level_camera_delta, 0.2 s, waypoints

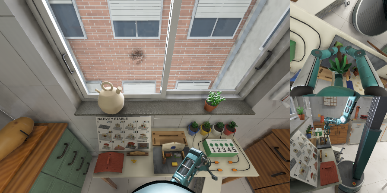R 341 866 217, -2 100 2, -100 -2 1, 8, tips 0 -11 151, 11 6 152, -12 7 152. Base. Head 25 43. Camera 949, 0 68 73, 100 0 0

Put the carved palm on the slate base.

R503502504498499502492t500511494i484491490m515491491
